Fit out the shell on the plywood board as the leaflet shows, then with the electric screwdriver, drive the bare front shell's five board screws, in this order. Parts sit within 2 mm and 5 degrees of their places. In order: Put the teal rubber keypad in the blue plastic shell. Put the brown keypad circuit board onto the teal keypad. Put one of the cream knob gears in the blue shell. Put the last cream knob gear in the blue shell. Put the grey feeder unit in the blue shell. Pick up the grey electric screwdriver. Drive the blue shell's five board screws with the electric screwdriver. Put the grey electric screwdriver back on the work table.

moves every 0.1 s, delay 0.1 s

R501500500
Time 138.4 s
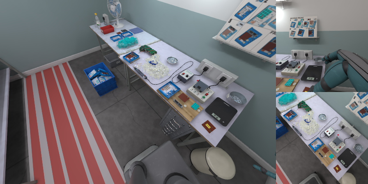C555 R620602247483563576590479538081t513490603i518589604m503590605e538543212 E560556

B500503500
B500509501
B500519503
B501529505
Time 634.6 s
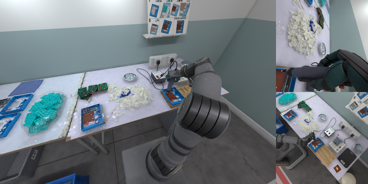C545 R557598376515589542408497539032t512514605i520558605m505558606e536549281 E483545

hold
R499499500
hold
hold
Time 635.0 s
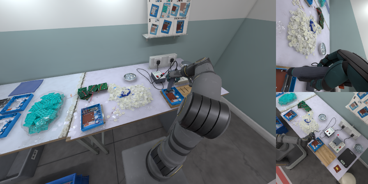C545 R557598376515589542408497539032t513514605i520558605m505558605e536549281 E483545

hold
hold
hold
hold
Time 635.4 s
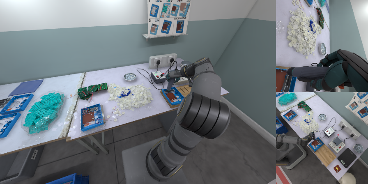C545 R557598376515589542408497539032t513514605i520558605m505558605e536549281 E483545

hold
hold
hold
hold
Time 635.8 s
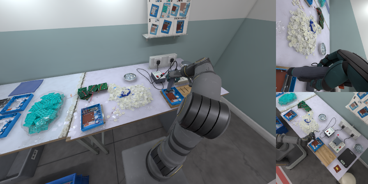C545 R557598376515589542408497539032t513514605i520558605m505558605e536549281 E483545

hold
hold
hold
hold
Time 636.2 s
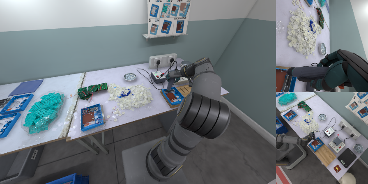C545 R557598376515589542408497539032t513514605i520558605m505558605e536549281 E483545

hold
hold
hold
hold
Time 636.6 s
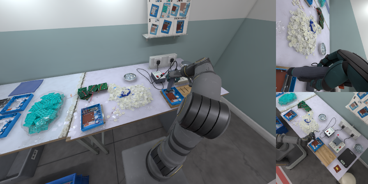C545 R557598376515589542408497539032t513514605i520558605m505558605e536549281 E483545

hold
hold
hold
hold
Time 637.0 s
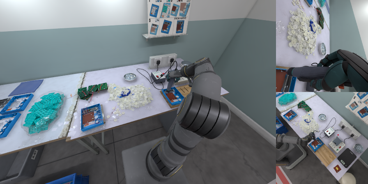C545 R557598376515589542408497539032t513514605i520558605m505558605e536549281 E483545

hold
hold
hold
hold
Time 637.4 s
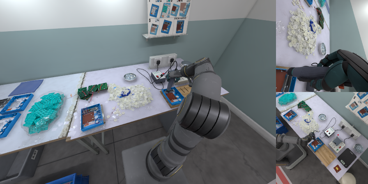C545 R557598376515589542408497539032t513514605i520558605m505558605e536549281 E483545

hold
hold
hold
hold
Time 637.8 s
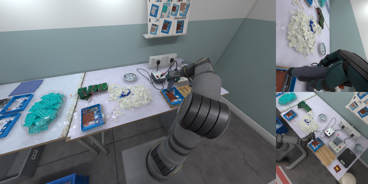C545 R557598376515589542408497539032t513514605i520558605m505558605e536549281 E483545

hold
hold
Rt500515497
hold
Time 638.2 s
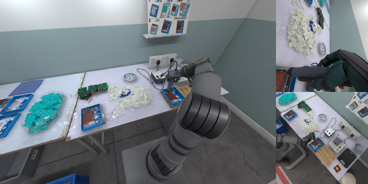C545 R557598376515589542408497539032t513514605i520558605m505558605e536549281 E483545

hold
hold
hold
hold
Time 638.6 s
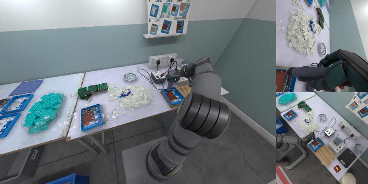C545 R557598376515589542408497539032t513514605i520558605m505558605e536549281 E483545

hold
hold
hold
hold
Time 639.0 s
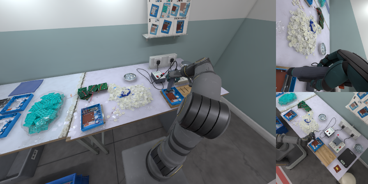C545 R557598376515589542408497539032t513514605i520558605m505558605e536549281 E483545

hold
hold
hold
hold
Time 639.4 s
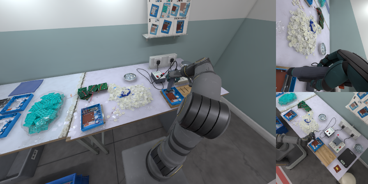C545 R557598376515589542408497539032t513514605i520558605m505558605e536549281 E483545

hold
hold
hold
hold
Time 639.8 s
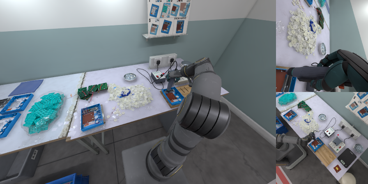C545 R557598376515589542408497539032t513514605i520558605m505558605e536549281 E483545

hold
hold
hold
hold
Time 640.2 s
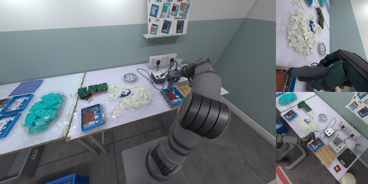C545 R557598376515589542408497539032t513514605i520558605m505558605e536549281 E483545

hold
hold
hold
hold
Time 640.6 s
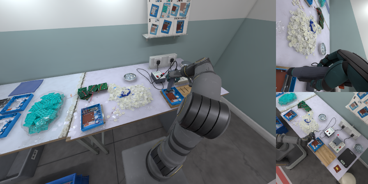C545 R557598376515589542408497539032t513514605i520558605m505558605e536549281 E483545

hold
hold
hold
hold
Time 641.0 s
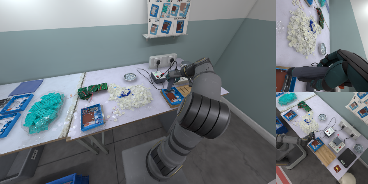C545 R557598376515589542408497539032t513514605i520558605m505558605e536549281 E483545

hold
hold
hold
hold
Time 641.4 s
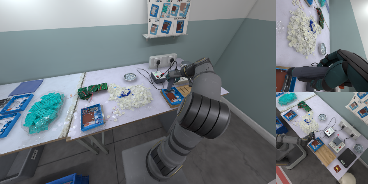C545 R557598376515589542408497539032t513514605i520558605m505558605e536549281 E483545

hold
hold
hold
hold
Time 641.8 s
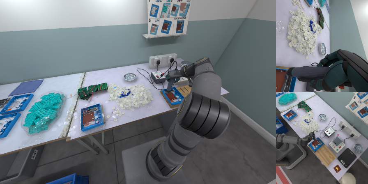C545 R557598376515589542408497539032t513514605i520558605m505558605e536549281 E483545

hold
hold
hold
hold
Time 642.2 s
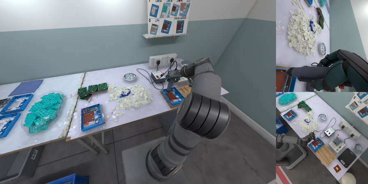C545 R557598376515589542408497539032t513514605i520558605m505558605e536549281 E483545

hold
hold
hold
hold
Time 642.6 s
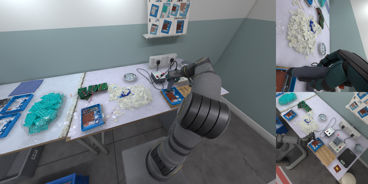C545 R557598376515589542408497539032t513514605i520558605m505558605e536549281 E483545

hold
hold
hold
R501499501
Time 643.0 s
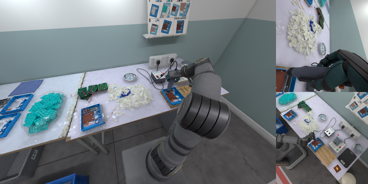C545 R557598376515589542408497539032t513514605i520558605m505558605e536549281 E483545

hold
hold
hold
hold
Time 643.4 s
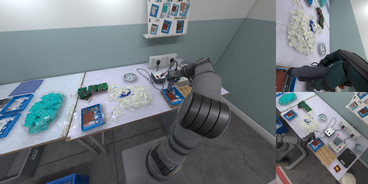C545 R557598376515589542408497539032t512514605i520558605m505558605e536549282 E483545

hold
hold
hold
hold
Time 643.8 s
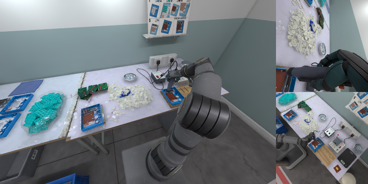C545 R557598376515589542408497539032t512514605i520558605m505558605e536549282 E483545

hold
hold
hold
hold
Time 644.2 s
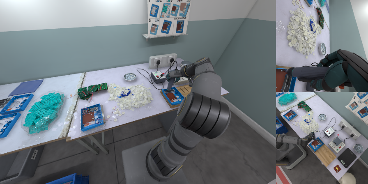C545 R557598376515589542408497539032t512514605i520558605m505558605e536549282 E483545

hold
hold
hold
R500499499
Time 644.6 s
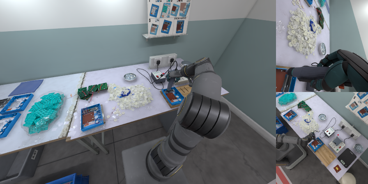C545 R557598376515589542408497539032t512514605i520558605m505558605e536549282 E483545

hold
hold
hold
hold
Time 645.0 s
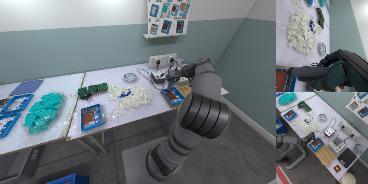C545 R557598376515589542408497539032t512514605i520558605m505558605e536549281 E483545

hold
hold
hold
hold
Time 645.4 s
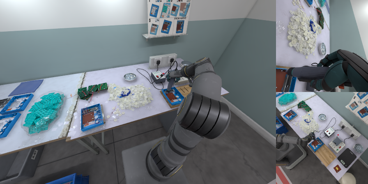C545 R557598376515589542408497539032t512514605i520558605m505558605e536549281 E483545

R499499500
hold
hold
hold
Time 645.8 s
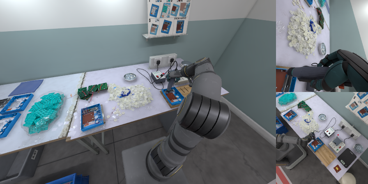C545 R557598376515589542408497539032t512514605i520558605m505558605e536549281 E483545

R500499501
hold
hold
hold
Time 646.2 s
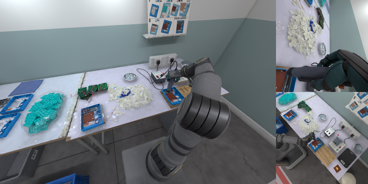C545 R557598376515589542408497539032t512514605i520558605m505558605e536549281 E483545

hold
hold
hold
hold
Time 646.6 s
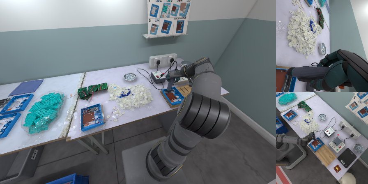C545 R557598376515589542408497539032t512514605i520558605m505558605e536549281 E483545

hold
hold
hold
hold
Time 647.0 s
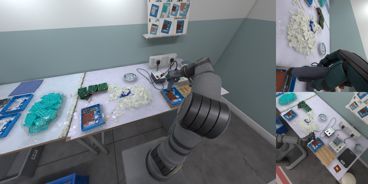C545 R557598376515589542408497539032t512514605i520558605m505558605e536549281 E483545

R500500500
hold
hold
hold
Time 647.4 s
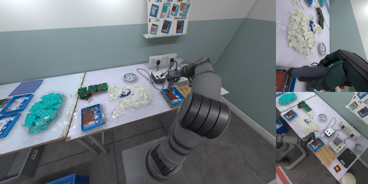C545 R557598376515589542408497539032t512514605i520558605m505558605e536549281 E483545

hold
hold
hold
hold
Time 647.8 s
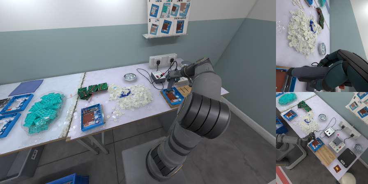C545 R557598376515589542408497539032t512514605i520558605m505558605e536549281 E483545

Rt502516497i500493498m500491496
hold
hold
hold
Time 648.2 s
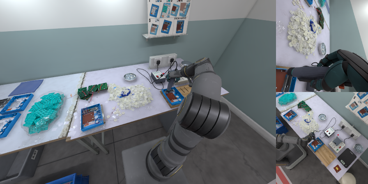C545 R557598376515589542408497539031t513514605i521558605m506558605e536549281 E483545

hold
hold
hold
hold
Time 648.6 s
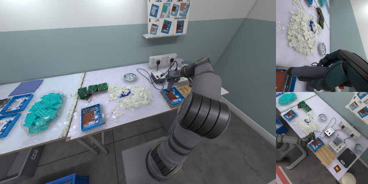C545 R557598376515589542408497539031t513514605i521558605m506558605e536549281 E483545

hold
R500500501
hold
hold
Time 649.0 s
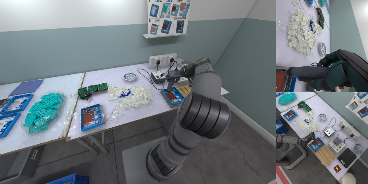C545 R557598376515589542408497539031t513514605i521558605m506558605e536549281 E483545

hold
hold
hold
hold
